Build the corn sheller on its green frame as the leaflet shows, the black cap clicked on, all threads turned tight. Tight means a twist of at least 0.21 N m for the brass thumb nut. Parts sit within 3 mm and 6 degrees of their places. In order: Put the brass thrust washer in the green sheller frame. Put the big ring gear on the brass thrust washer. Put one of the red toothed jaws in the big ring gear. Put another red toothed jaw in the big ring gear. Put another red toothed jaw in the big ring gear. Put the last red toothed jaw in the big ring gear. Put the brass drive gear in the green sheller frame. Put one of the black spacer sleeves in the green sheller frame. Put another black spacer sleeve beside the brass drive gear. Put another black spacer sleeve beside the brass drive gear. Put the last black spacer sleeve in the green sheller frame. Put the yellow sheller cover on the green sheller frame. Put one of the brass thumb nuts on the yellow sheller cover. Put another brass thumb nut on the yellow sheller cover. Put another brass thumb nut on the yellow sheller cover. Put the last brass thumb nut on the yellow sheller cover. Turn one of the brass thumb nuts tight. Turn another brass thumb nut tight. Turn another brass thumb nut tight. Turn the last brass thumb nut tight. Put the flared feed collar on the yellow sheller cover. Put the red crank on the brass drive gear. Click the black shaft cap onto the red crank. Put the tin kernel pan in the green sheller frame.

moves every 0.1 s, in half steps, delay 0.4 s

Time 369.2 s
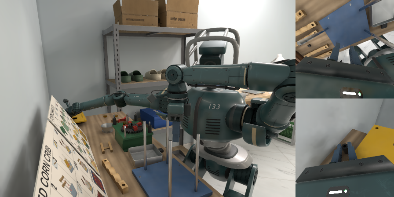C513 R339607558417546531534499594019e457565530 L523571397500600500524500597030e585517355

R499412502 L502436501
R502426501 L502466501
R500442500
R498468499 L498500499
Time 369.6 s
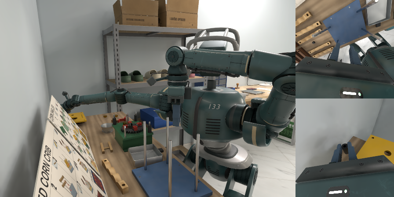C513 R339593558417546531534499594019e459561534 L523555397500600500524500597030e586513359

R498490499
hold
hold
hold
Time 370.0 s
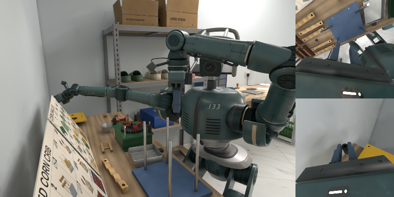C513 R339576558417546531534499594019e459557533 L523546397500600500524500597030e586510361

B500500491
B500500474
B500500457
B500500445
B500500439
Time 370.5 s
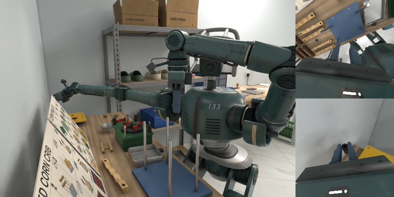C513 R339575558417546531534499594019e459557533 L523546397500600500524500597030e585510361

B500500438
B500500445
B500500458
B500500476
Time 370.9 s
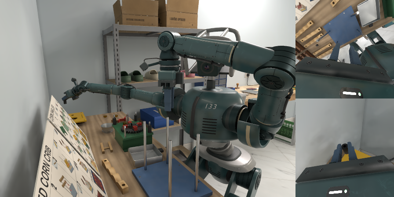C513 R351575584421546540545499589019e468557546 L515546404500600500535500594030e574510361

hold
hold
R493500468500492493500 B500500500
R487502436498482485500
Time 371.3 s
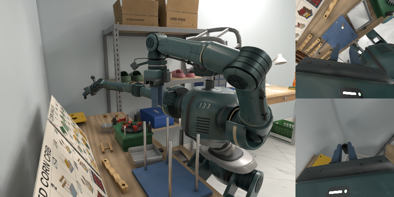C513 R375575620429546553559500581019e483557562 L507546415500600500550500586030e557510362

R482502413498474480500
R478502401498470480500
R477502398498468480500
R481502398498468480500
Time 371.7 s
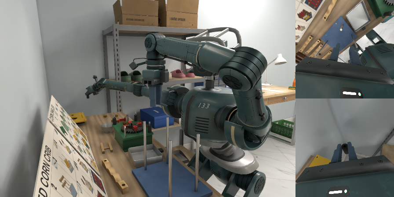C513 R376575620429548552558498581019e485557564 L506546415500600500552500586030e556510363

R485502400497466482500
R489502401496466484500
R494504401499466483500
R499504404500466484500
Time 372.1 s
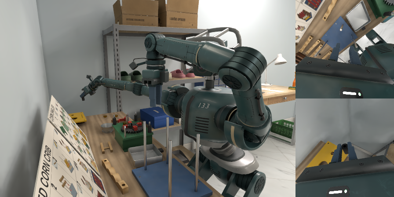C513 R372575600428559536539492592019e484555563 L506546415500600500552500586030e555510363

R502504406499466486500
R506504408499466486500
R510504408499466486500e491488488
R513504408498464487500e493488489
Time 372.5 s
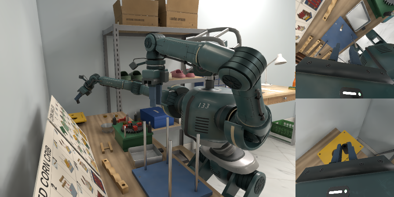C513 R370576578430569517514490599019e481553560 L506546416500600500552500586030e555510363

R516502410497464489500
R519504413500464488500
R524504417500466488500
R526504418499464490500
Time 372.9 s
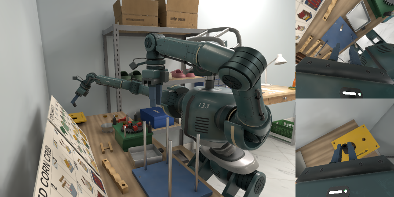C513 R371577557436577499487491599019e479551557 L506546416500600500552500586030e555510363

R529502420498464492500
R532502423499464490500
R535500425499464490500
R538500425498464492500
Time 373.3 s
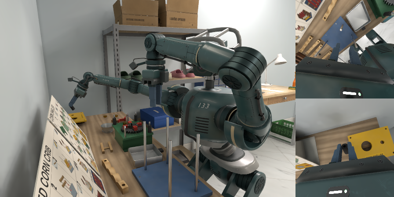C513 R375578538445582482460494591019e478550555 L506546415500600500552500586030e555510363

R539498430497464493500
R541500431497464493500e492492490
R543500432495464492500
R545496436495464492500
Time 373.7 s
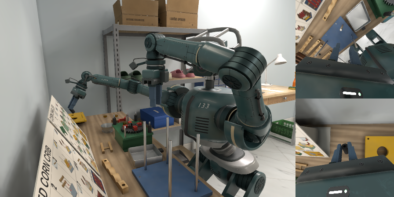C513 R382578521459585468436498577019e476550553 L506546416500600500552500586030e555510363

R547496440497462493500
R548498443496464495500
R550496444494464494500
R552494447494464494500
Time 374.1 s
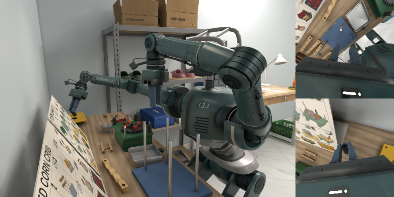C513 R391578505473586456418504557019e475549551 L506546416500600500552500586030e555510363

R553494450496464495500
R553496455494464494500
R553494457493464496500
R557494459493464496500e495498492
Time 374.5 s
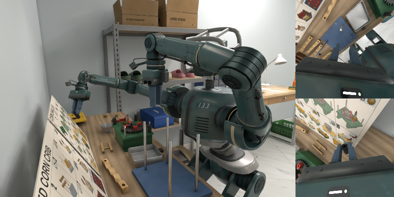C513 R402577492491585448406509531019e474550549 L506546416500600500552500586030e555510363

R558492460491464495500e497494493
R557490462490464494500
R555492465490464494500
R558494469491464495500
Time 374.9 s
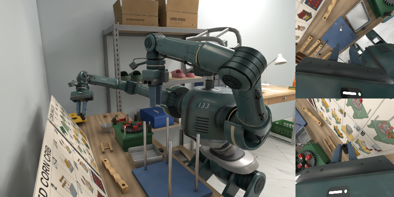C513 R413576482509583444401513504019e472550547 L506546415500600500552500586030e555510363

R558492474491466495500
R556492475490466494500
R555490477489464496500
R556492480489464496500
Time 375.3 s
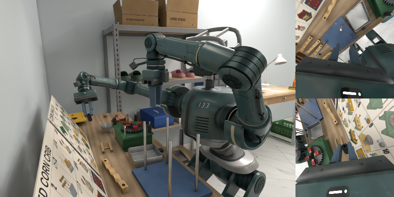C513 R426574473527578444404516476019e471550546 L506546416500600500552500586030e555510363

R558492485488466493500
R557492487488466493500
R556492489485466494500
R554490491485466494500
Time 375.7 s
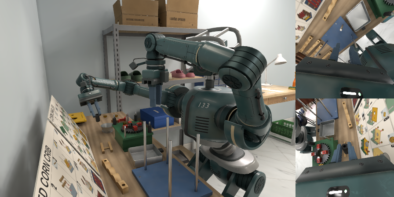C513 R439572468545572448415516450019e470551544 L506546416500600500552500586030e555510362

R555490493486466492500e496500491
R554490495485468491500
R554490495483470490500
R552492494481470489500
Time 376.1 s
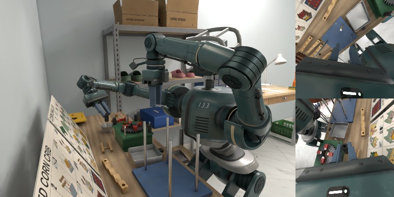C513 R451570465561565455432514428019e469552542 L506546415500600500552500586030e555510362

R548502494483472490500
R543512495486476489500
R525520496491488492500
R507522500
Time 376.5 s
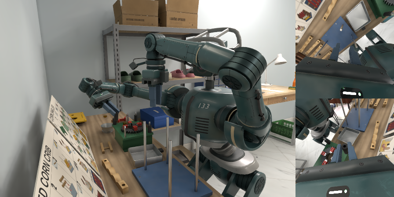C513 R463568463575556464452508412019e468554541 L506546416500600500552500586030e555511363

R500514500
R500506500
hold
hold
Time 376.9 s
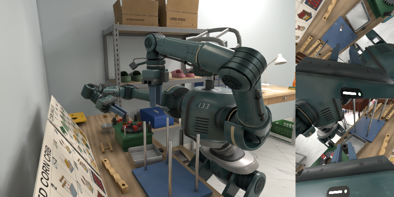C513 R472570462584546472468501405019e467557540 L506546415500600500552500586030e555511363

hold
hold
hold
hold
